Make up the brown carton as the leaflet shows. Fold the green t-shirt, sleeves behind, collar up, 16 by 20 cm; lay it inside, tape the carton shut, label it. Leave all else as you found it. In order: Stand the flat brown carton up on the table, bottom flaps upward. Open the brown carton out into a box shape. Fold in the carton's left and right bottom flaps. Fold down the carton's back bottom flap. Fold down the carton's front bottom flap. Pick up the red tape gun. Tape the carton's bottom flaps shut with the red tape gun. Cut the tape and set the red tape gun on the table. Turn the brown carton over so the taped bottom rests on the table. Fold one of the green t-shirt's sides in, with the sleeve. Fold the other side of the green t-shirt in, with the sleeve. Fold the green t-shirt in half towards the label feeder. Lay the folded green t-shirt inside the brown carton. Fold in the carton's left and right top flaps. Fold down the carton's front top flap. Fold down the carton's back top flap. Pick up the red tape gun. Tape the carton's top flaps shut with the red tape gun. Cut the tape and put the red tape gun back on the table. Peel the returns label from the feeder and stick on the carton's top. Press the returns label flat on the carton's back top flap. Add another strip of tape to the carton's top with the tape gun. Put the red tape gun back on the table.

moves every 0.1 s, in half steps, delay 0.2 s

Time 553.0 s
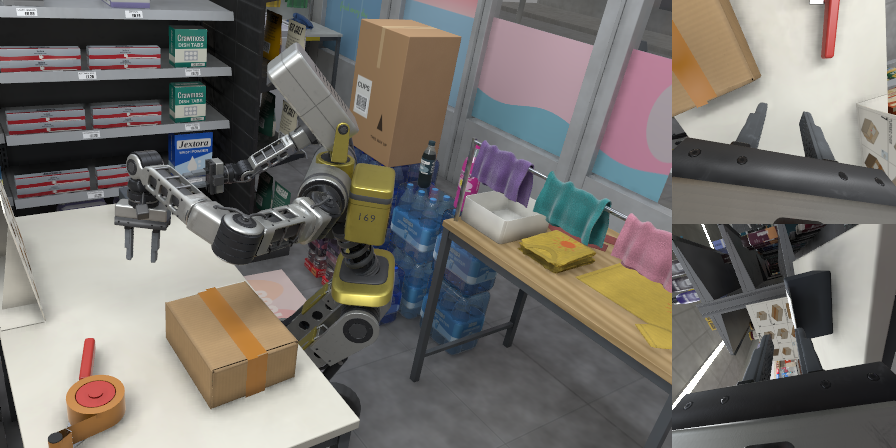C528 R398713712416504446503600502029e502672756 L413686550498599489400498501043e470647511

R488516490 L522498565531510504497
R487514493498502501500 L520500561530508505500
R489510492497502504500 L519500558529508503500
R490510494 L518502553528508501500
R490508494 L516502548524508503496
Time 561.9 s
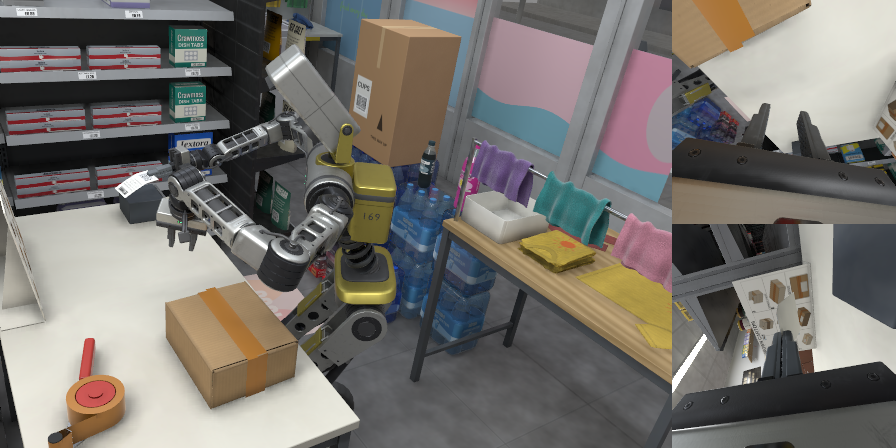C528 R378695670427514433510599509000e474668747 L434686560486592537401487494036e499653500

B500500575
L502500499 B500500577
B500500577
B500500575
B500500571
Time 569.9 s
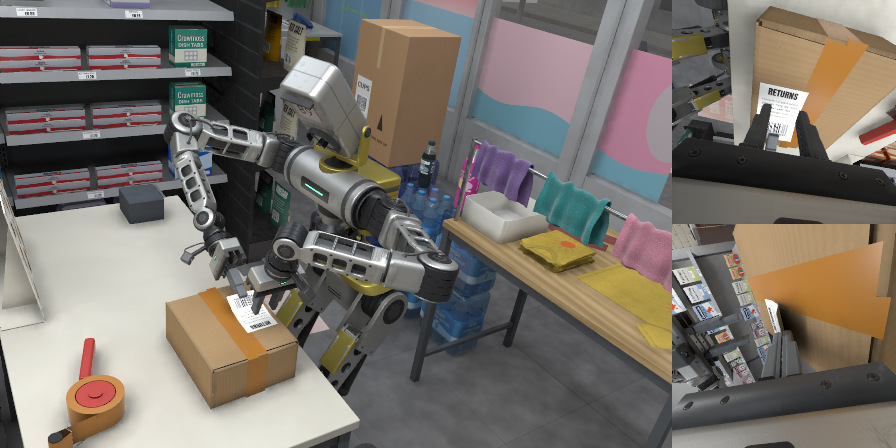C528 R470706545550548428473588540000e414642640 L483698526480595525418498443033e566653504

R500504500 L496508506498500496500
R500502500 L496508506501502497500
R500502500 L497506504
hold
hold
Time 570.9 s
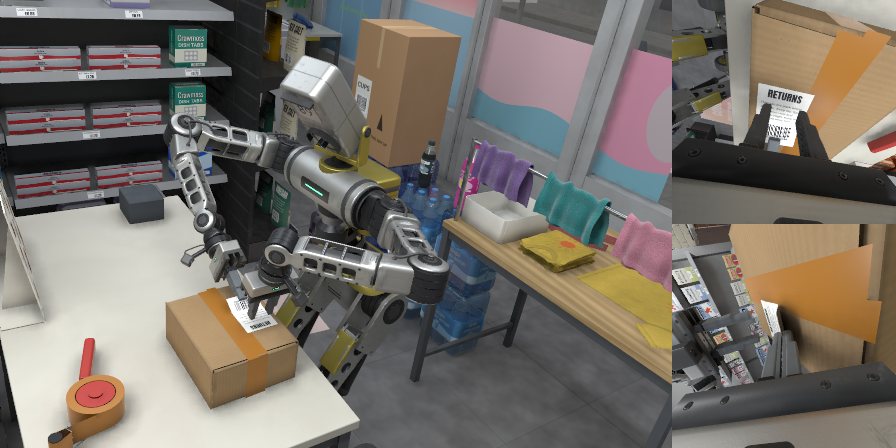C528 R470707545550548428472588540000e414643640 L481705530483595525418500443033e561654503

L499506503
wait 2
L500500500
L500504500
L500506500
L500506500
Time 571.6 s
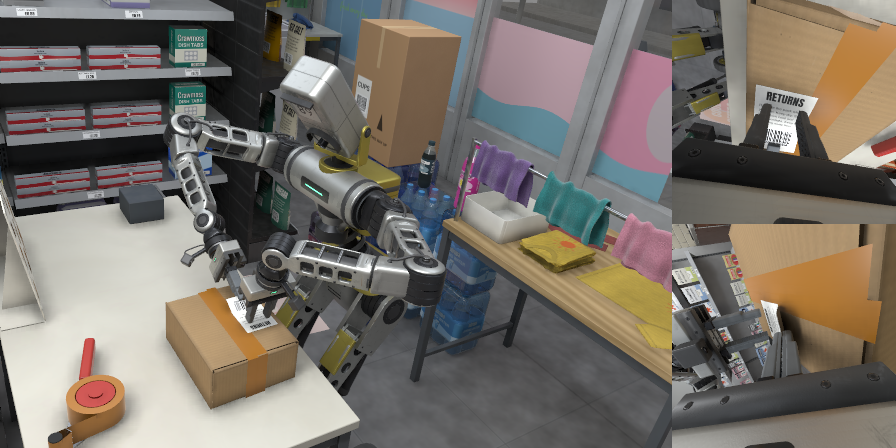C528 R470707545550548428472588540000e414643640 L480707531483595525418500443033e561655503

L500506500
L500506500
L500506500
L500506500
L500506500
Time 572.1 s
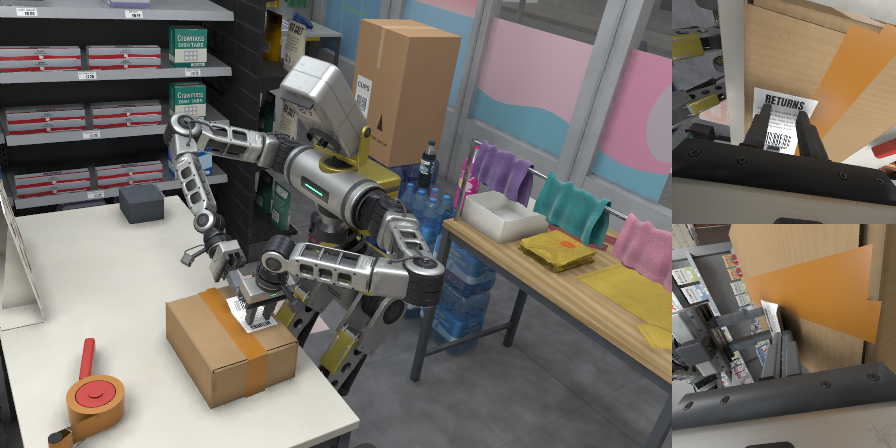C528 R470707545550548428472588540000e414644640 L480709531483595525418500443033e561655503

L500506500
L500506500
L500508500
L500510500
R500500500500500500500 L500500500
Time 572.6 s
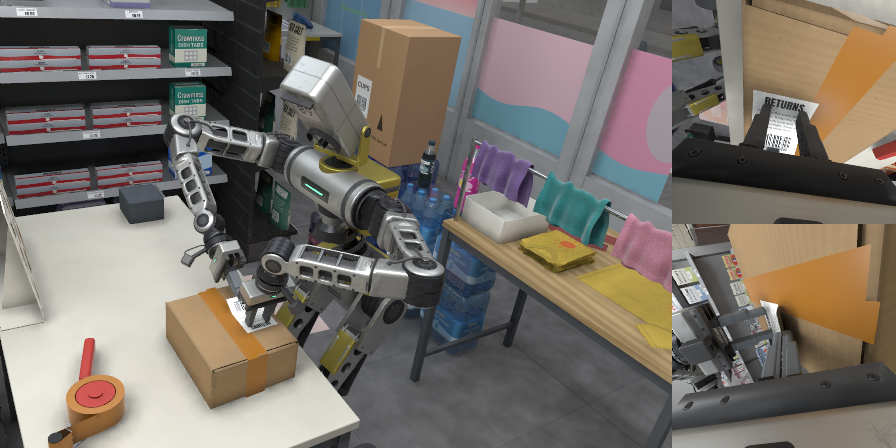C528 R470707545550549428472587540000e414644640 L480709531483595525418500443033e561656503

hold
hold
hold
hold
hold
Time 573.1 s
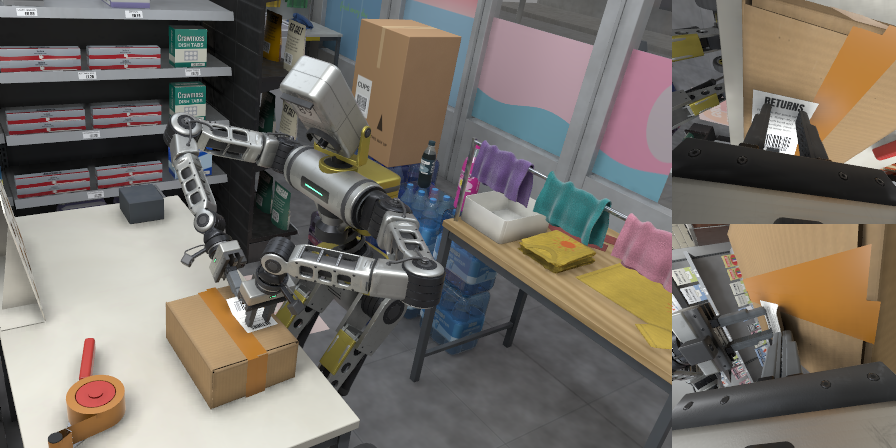C528 R470707545550549428472587540000e414643640 L480709531483595525418500443033e561656503

L500502500
L500504500
hold
L500506500
L500508500
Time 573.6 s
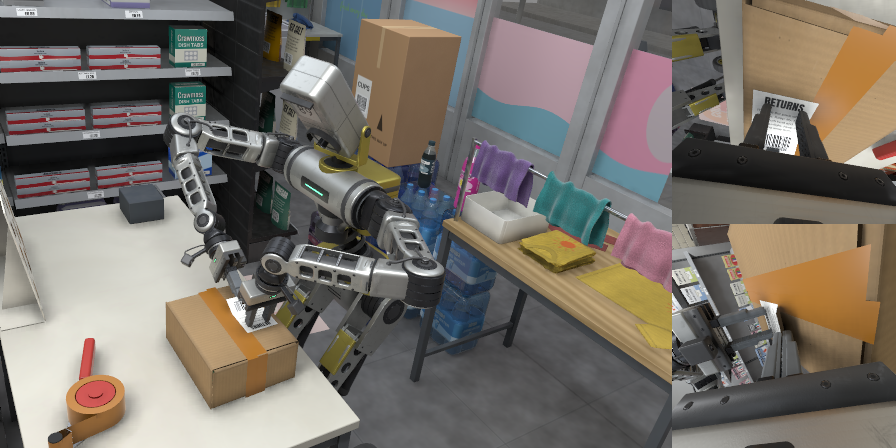C528 R470707546550549428472587540000e414643640 L480709531483595525418500443033e561656503

hold
hold
R501498497500500500514
R501494497
R503492496
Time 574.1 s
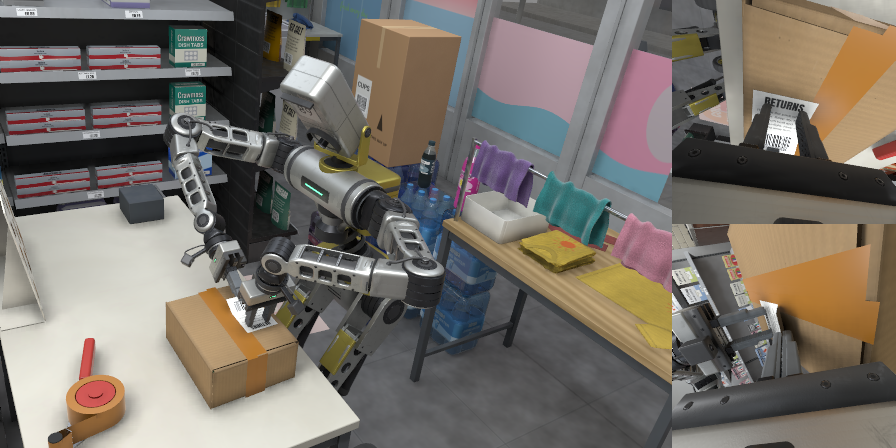C528 R470707546549549428472587540000e414643640 L480709531483595525418500443033e561656503

R504490494
R503488496
R498494501
R495496507
R492496511
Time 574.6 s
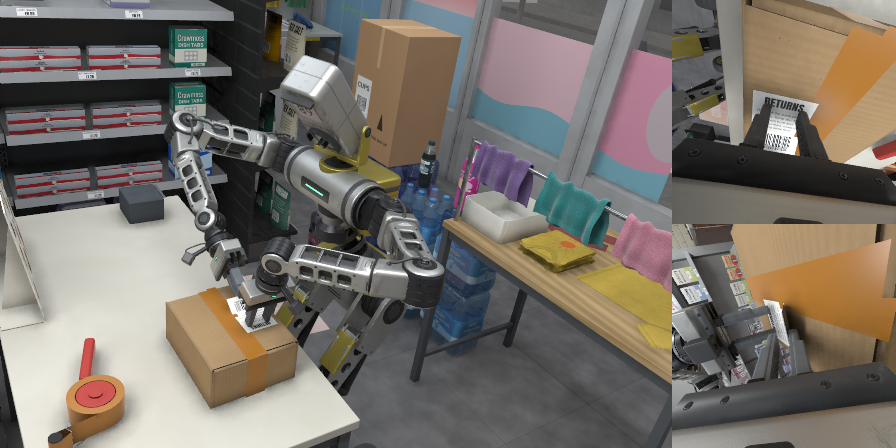C528 R471705545550549428472587540014e415641639 L480709531483595525418500443033e561656503

R492494511
R492494511
R492494511
R491494509
R491494509
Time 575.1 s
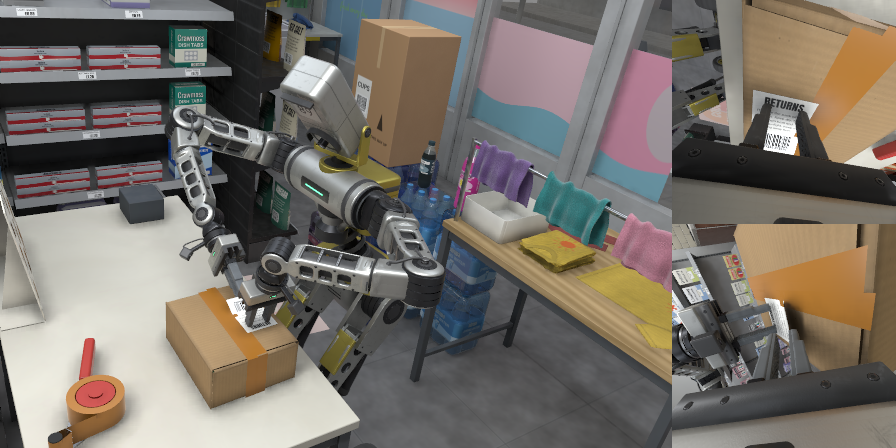C528 R469703548550549428472587540014e414639643 L480709531483595525418500443033e561656503

R494494510
R496496506
hold
hold
R506504490503500501496
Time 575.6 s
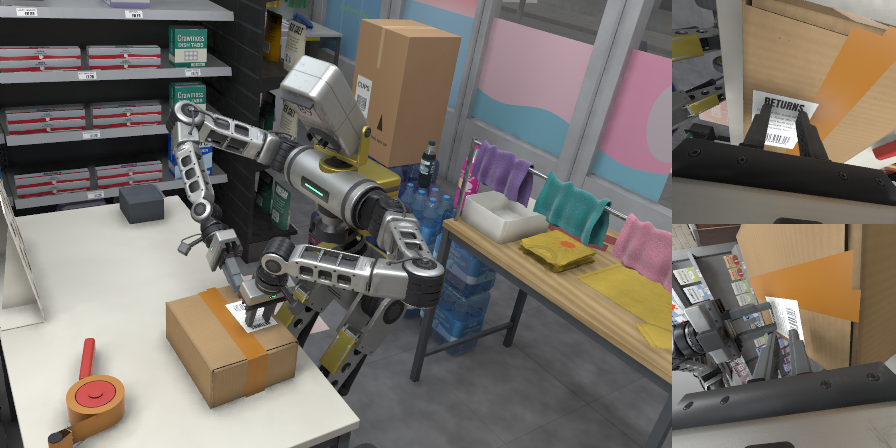C528 R467702550549549428472587540014e414637645 L480709531483595525418500443033e561656503

R511504481506500504493
R513504477507500505500
R512504480505500506495
R512504480506500504500
R512504480506500504500
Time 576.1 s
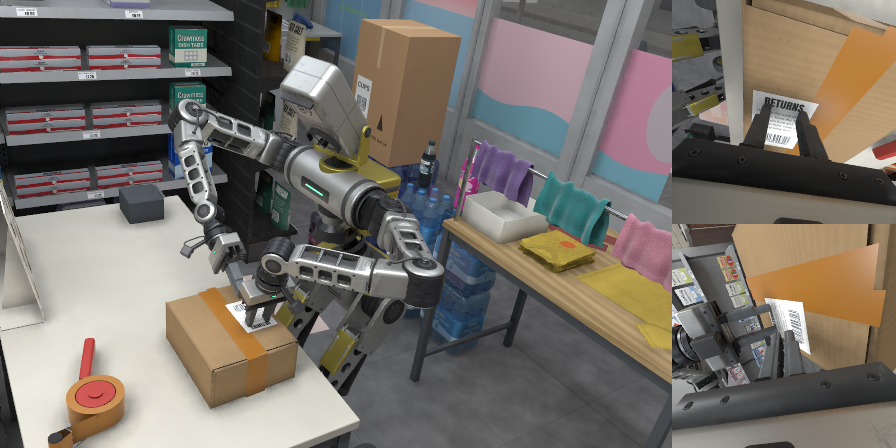C528 R470703546548554430469584544000e418633638 L480709531483595525418500443033e561656503

R511504481505500504500
R510506484505500504500
R510506484505500502500
R511506486505500502500
R509506486505500504500
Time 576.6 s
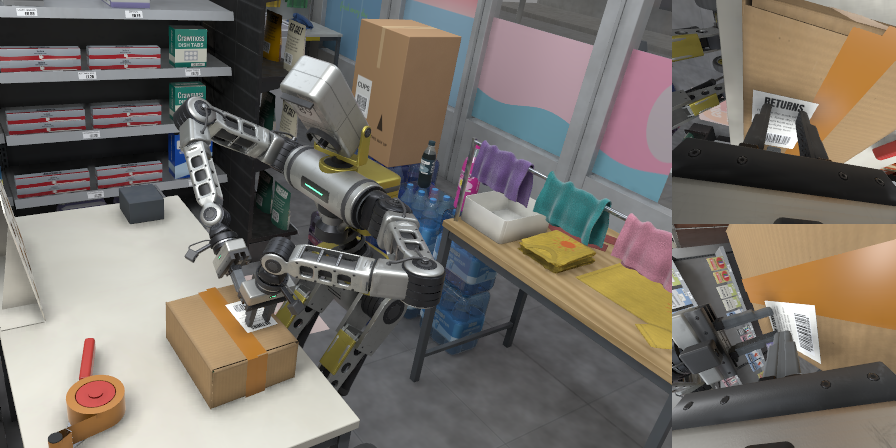C528 R473704541546559433467581548000e425628630 L480709531483595525418500443033e561656503

R509506486505500504500
R505508488
R504510491
R504510494
R504508494
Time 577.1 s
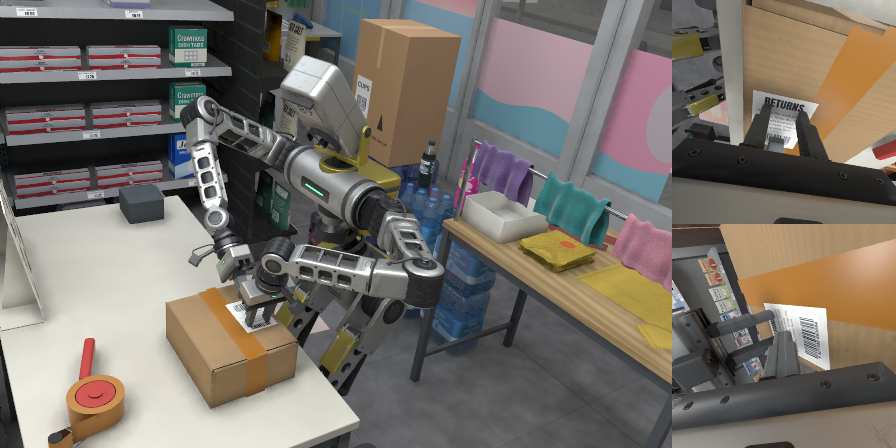C528 R475706538545562435465579551000e429627625 L480709531483595525418500443033e561656503

R503508496
R502508499
R499506498
R499504498
R499506498
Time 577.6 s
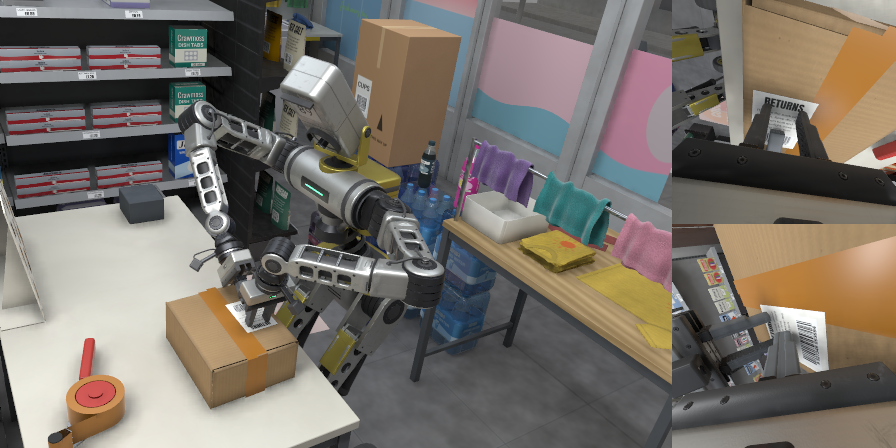C528 R476708537545562435465579550000e428629624 L480709531483595525418500443033e561656503

R499508498
hold
R499508498
hold
hold
R497508504
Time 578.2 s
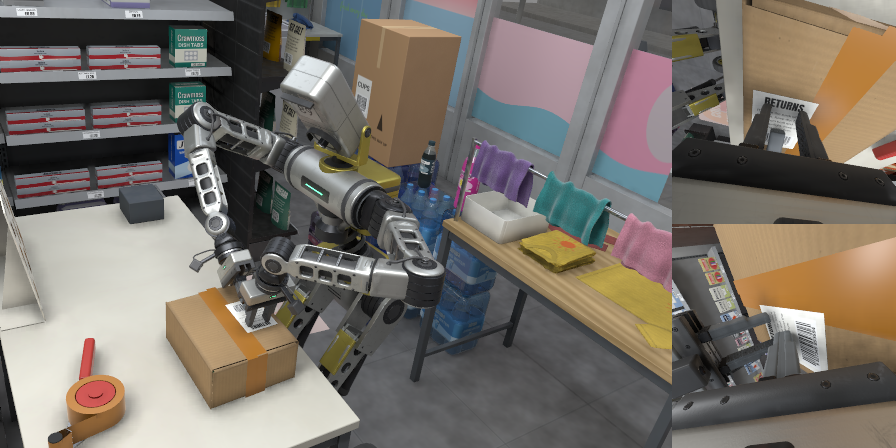C528 R476708537545561435465579550000e427630624 L480709531483595525418500443033e561656503

R495508507
R492508511
R489510514
R488510515
R489510517 L502510499500500500500
R489510517
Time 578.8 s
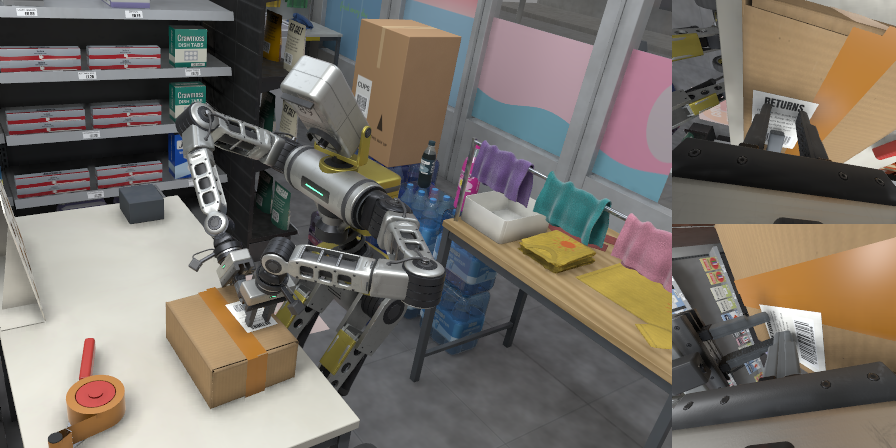C528 R475708538545560434465580549000e425631626 L480709531482595526418500443033e561656503

R489510517
R488510515
R488510515
R489510517
R489510517
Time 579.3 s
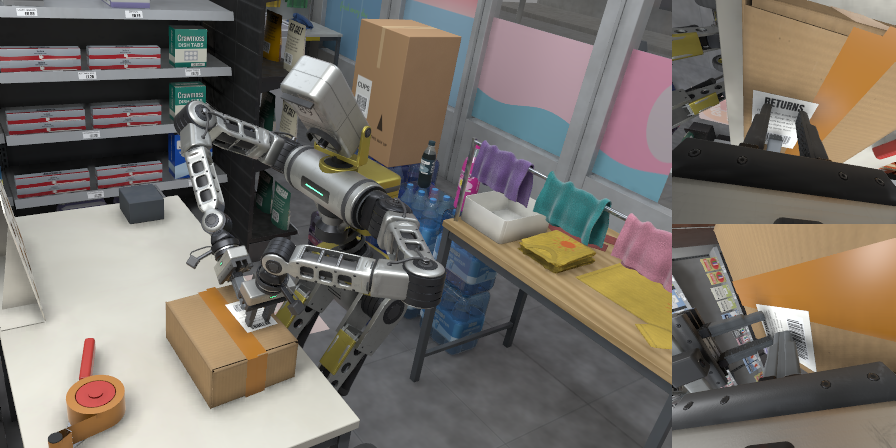C528 R473708541545560434465580549000e424631629 L480709531482595526418500443033e561656503

R489510517
R489510517
R489510517
R489510514
hold
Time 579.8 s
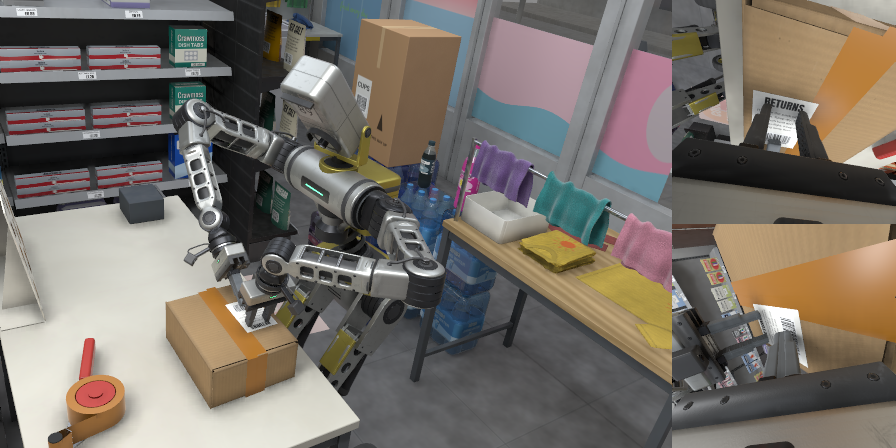C528 R471708544545560434465580549000e422630632 L480709531482595526418500443033e561656503

R495512507
hold
R495512507
hold
hold
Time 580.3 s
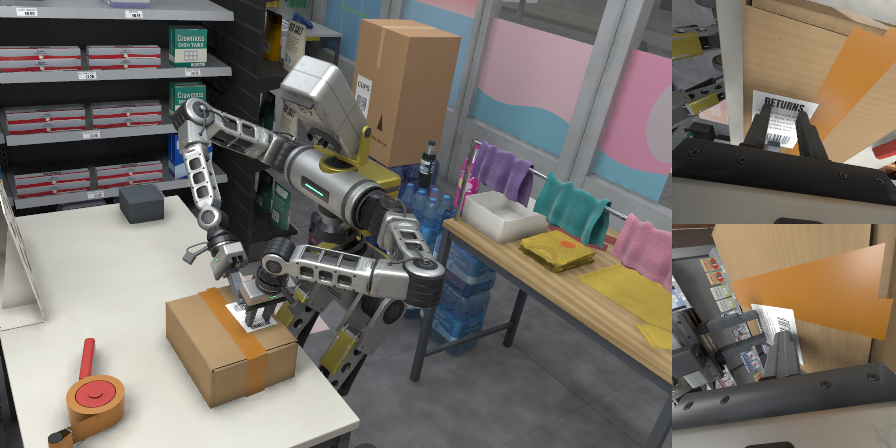C528 R471708545545560434465580549000e422630632 L480709531482595526418500443033e561656503

hold
R496512505 L502506499
R497514504 L502504499
R498514501 L502502499
R500514500 L500498500500500500503
L497494504
L496490505
L495488507
L493490508500500500504
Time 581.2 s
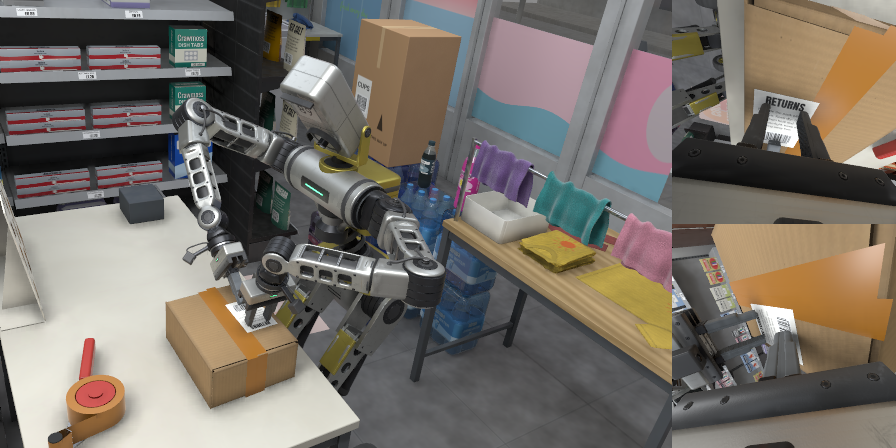C528 R471708545545560434465580549000e422630632 L480708531482595526418500443036e561655503

L489494514504500503500
L486498521508500507500
L484502522511500508500
L484502522510500506504
L484500522510500506500
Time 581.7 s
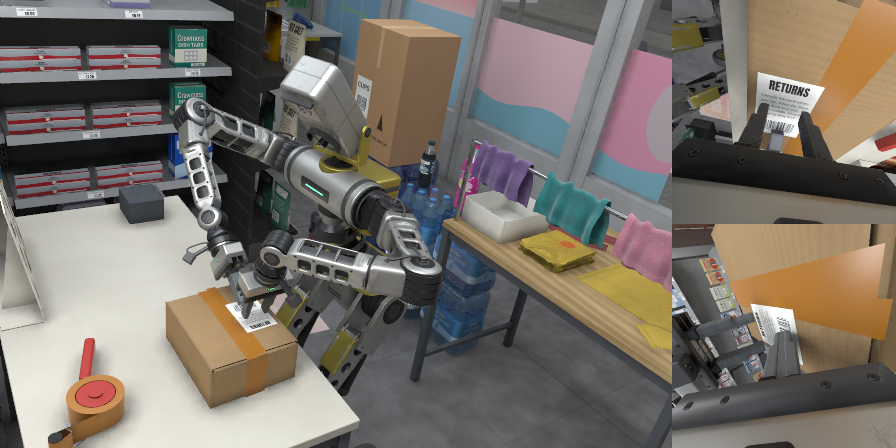C528 R471708545545560434465580549000e422630632 L477706536479593529418499443040e559656503

L484500522510500506500
L489504517506500504500
L492508511
L495510507
L496510505
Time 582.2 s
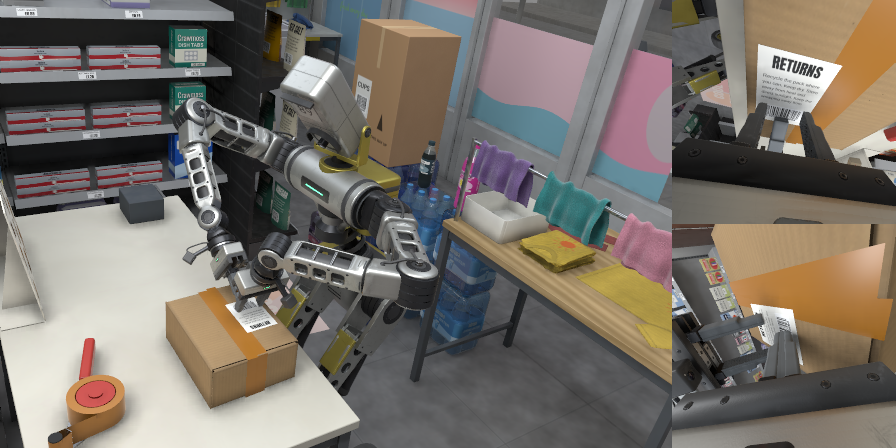C528 R471708545545560434465580549000e422630632 L474707541475590536418500443044e557657502

L496508502
L498508501
L499508498
L499506498
L499506498
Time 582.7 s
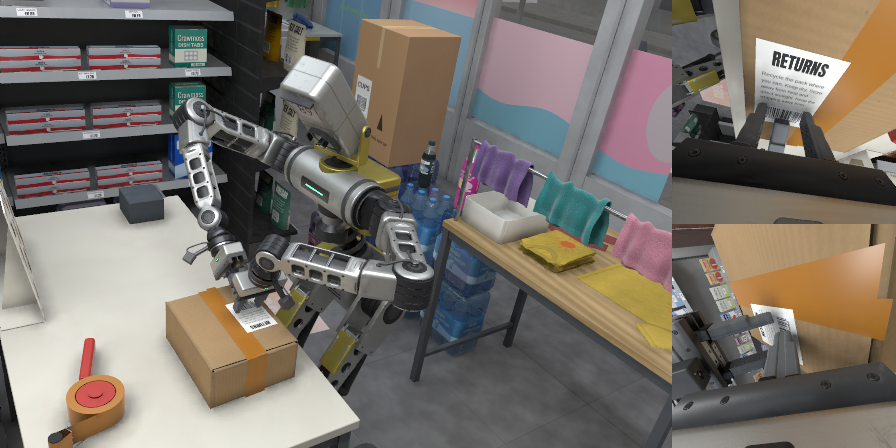C528 R471708545545561434465580549000e422630632 L473709542475590536418500443044e556658502

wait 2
L502506495
L506506490
L508506485
L510506484
L510506484
L510506484
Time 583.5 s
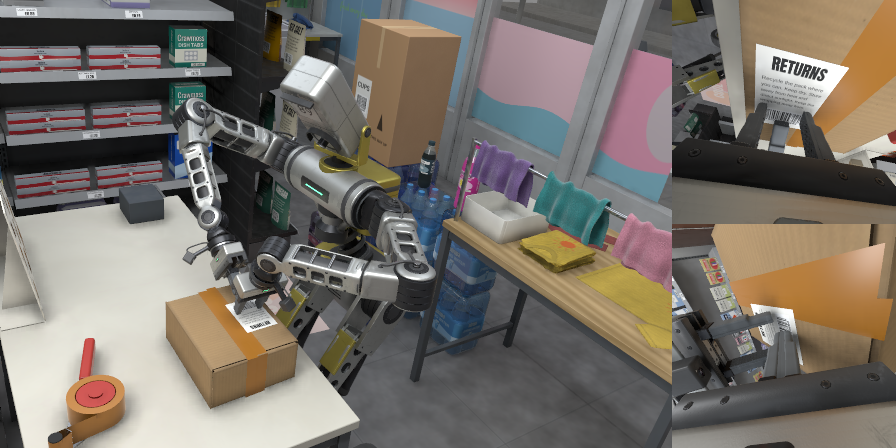C528 R471708545545560434465580549000e422630632 L474709541475590536418500443044e558658503

L510508484
L510508484
L510508484
L509508482
L509508482
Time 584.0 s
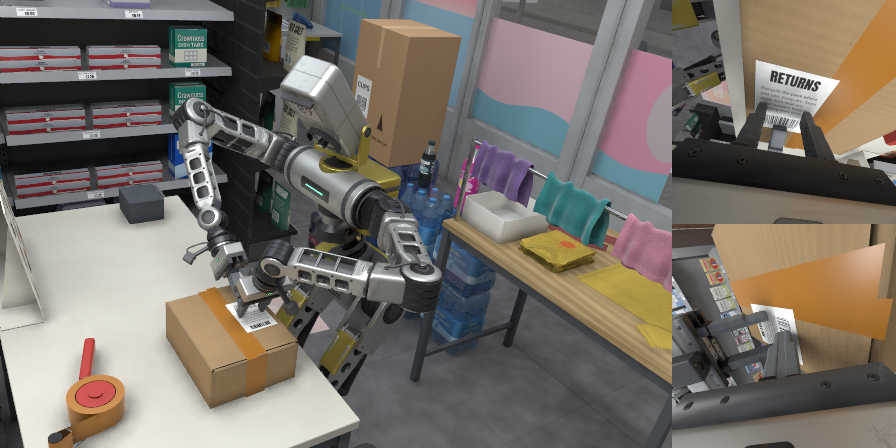C528 R471708545545560434465580549000e422630632 L476709538474589537418500443044e561658503

L510508484
L511508483
L510508484
L510508484
L510508484
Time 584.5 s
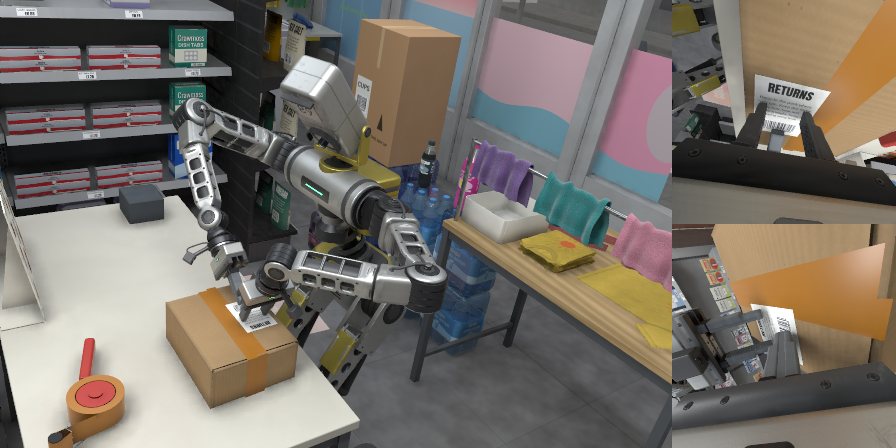C528 R471708545545560434465580549000e422630632 L478709535474589537418500443044e563659503

L511508483
L511508483
L510508484
L510508484
L510508484
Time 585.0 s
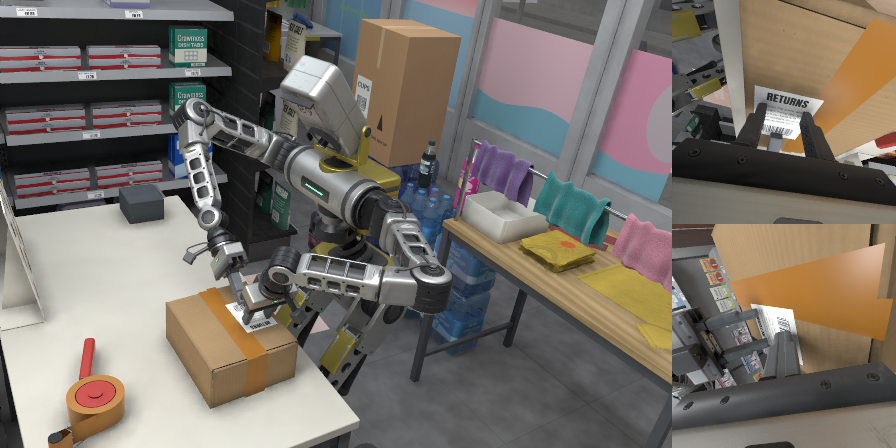C528 R471708545545560434465580549000e422630632 L480709532474589537418500443044e566659504

L511508483
L511508483
L510508484
hold
hold
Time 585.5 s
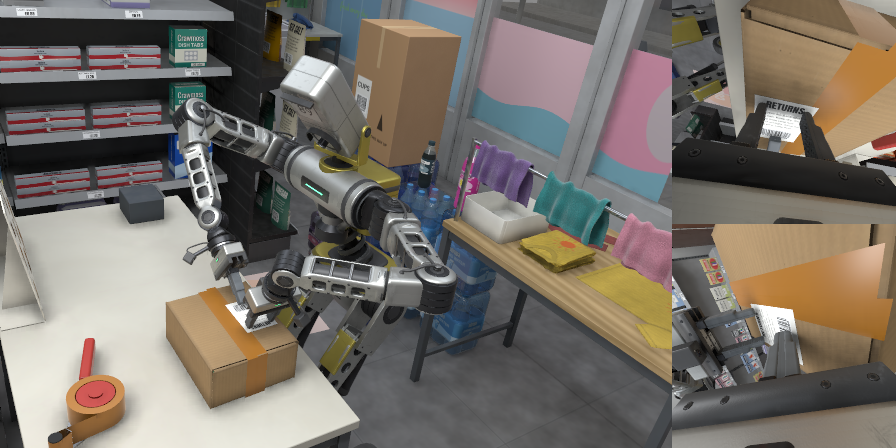C528 R471708545545560434465580549000e422630632 L482709529474589537418500443044e568659504

L504508494
hold
L504506494
R498506501 L502500495
R498498501 L501494497e503490501
R498490501 L500488500
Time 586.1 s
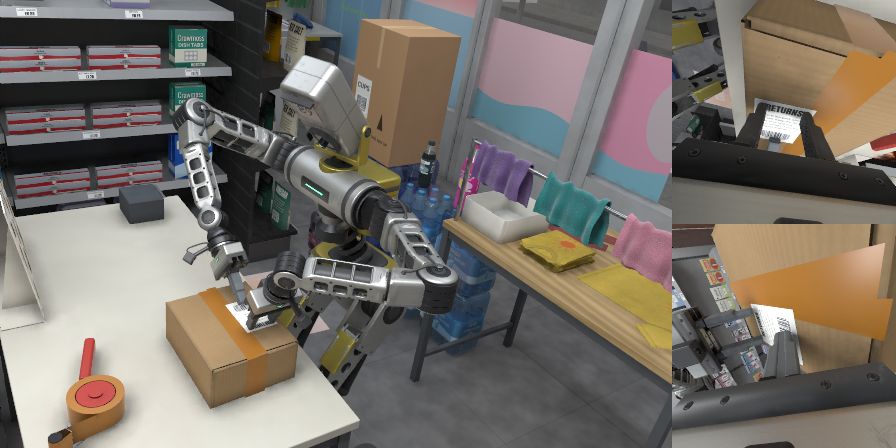C528 R471708545545560434465580549000e423630632 L482709528475590536418500443044e568659504

R497482504 L500484500
R494478510499500498500 L503480496
R489478517495500496500 L504476491
R485478523493500495500 L508474489
R485478523493500495500 L508474489
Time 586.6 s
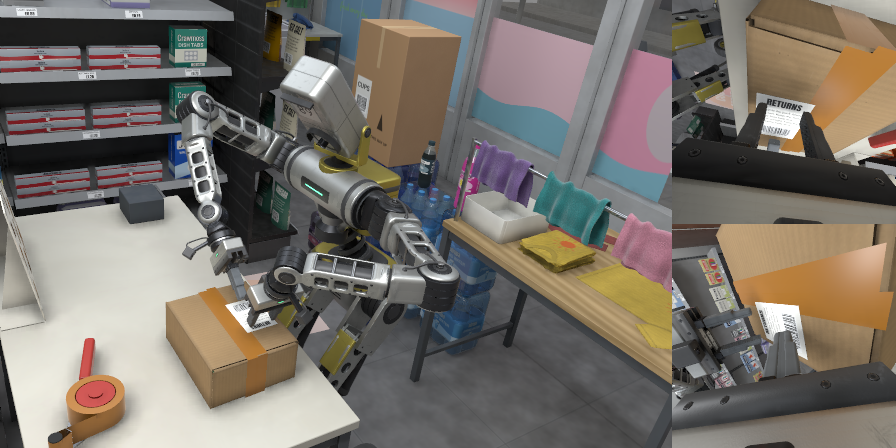C528 R469704546545560434466580550000e424625635 L483705528475590536418500443044e569657504

R487476523493500495500 L508474489
R482478523491500496513 L507472487501500502506
R471484531490500494500 L514472479
R458488540489500492515 L520472469500500500506
R451488545489500492500 L523472466
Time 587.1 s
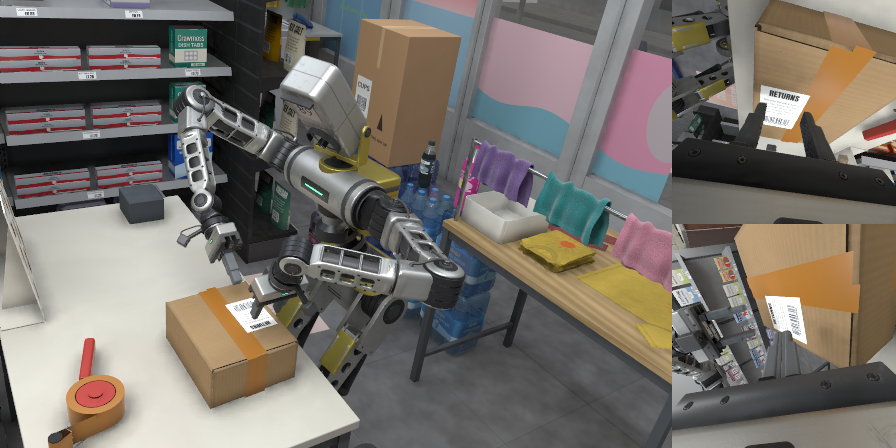C528 R465698553548553430470585543013e419626648 L485697524474590536418499443050e572656505

R451488545489500492513 L525470465500500500506
R453490544489500492500 L524470463
R453490544489500492514e493514560 L523472466499500498506
R450488543489500492500e493522564 L523472466
R450488543489500492513e492532567 L522470464500500500506
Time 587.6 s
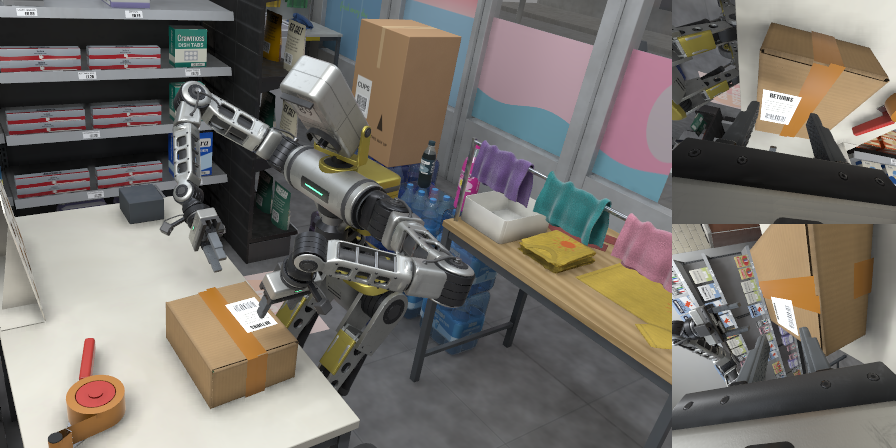C528 R451695565551541425477591534052e415628665 L492689515474590536418499443068e576655506

R451490545489500492500e494538568 L524472463
R451490545489500492513e498538566 L523472466500500500506
R451490545489498492500e502536560 L523470466
R454490542490500494500e504534552 L521472467
R473494525494500496500 L514484479
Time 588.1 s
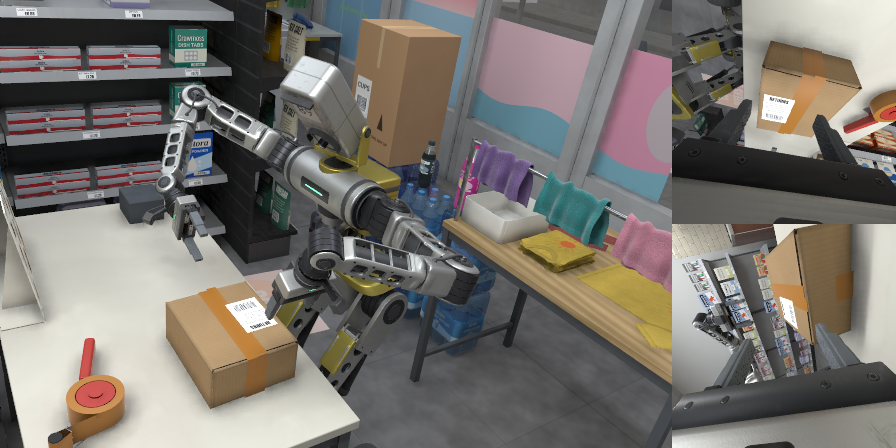C528 R437691578554529421484596524080e414638683 L498681505474590536418499443080e577654507

hold
R499500498
hold
hold
hold
